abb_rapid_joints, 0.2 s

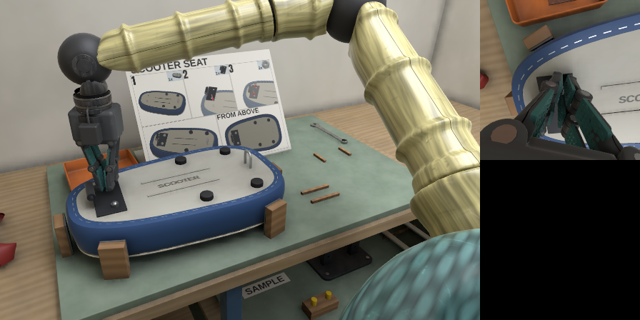R joints 128 34 61 101 -61 -79 -76, 729 -107 136, 0 1 -100, -75 -67 -1, 6. Torso joints 430. Camera 113 211 521, 57 -67 -47, -76 -65 0
MoveAbsJ [127.6,34.0,60.8,100.8,-60.7,-78.9,-75.7], vmax, fine, tool0;
g_MoveTo 6.0;
Set_torso [429.6];

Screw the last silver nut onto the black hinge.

MoveAbsJ [130.5,32.4,56.5,100.5,-57.8,-76.7,-51.5], vmax, fine, tool0;
g_MoveTo 0.0;
